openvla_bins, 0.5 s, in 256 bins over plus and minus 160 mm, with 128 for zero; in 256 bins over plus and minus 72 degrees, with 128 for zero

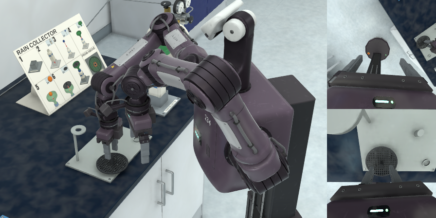R -188 154 1966, 1 82 57, 40 -52 75, 43. L -67 101 1504, 1 82 57, -29 -54 79, 110. Base. Camera 1319, -1 -82 -57

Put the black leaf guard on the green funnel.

129 146 140 128 128 128 100 128 128 128 128 128 128 255 128 128 128
